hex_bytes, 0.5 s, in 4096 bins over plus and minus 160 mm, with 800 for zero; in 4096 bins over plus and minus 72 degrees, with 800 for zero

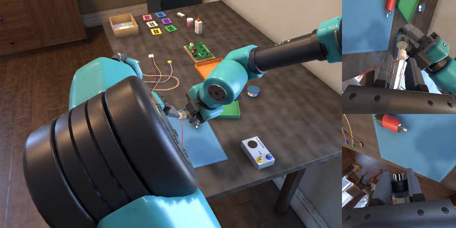R 40 572 607, -37 85 37, 43 51 -74, 29. L -28 513 534, 62 64 46, 62 -76 22, 26. Camera 708, -3 69 73, 100 4 0

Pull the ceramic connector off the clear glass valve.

800800800800800800FFF82D83D9077F67FA7F7B85
